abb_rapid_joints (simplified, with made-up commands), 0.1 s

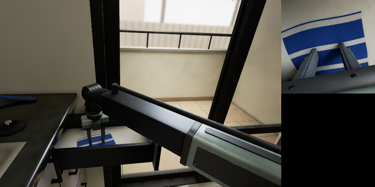R joints -89 288 0 -90 29, 68 808 708, -1 0 -100, 86 -50 -1, 46. Torso joints 464. Camera -273 330 1236, 74 52 -43, 59 -80 5
MoveAbsJ [-88.6,288.0,0.3,-90.0,28.8], v10, fine, tool0;
g_MoveTo 46.4;
Set_torso [464.2];

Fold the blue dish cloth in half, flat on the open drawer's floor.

MoveAbsJ [-88.6,289.6,0.4,-90.1,28.8], v80, fine, tool0;
Set_torso [458.0];
